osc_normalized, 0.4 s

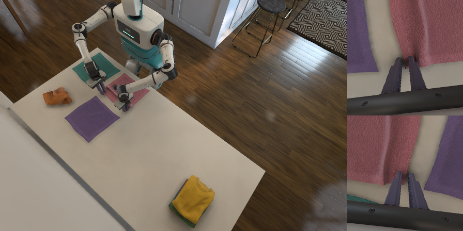R 498 48 818, -4 10 -99, 100 0 -4, 15. L 498 266 816, -4 -11 -99, -100 0 4, 16. Base. Camera 944 901 2128, -42 -23 -88, -61 79 9

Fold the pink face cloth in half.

[0.001, -0.001, 0.059, 0.004, -0.014, 0.001, 0.06, 0.003, 0.003, 0.059, 0.001, -0.012, 0.000, 0.06, 0.000, 0.000, 0.000]
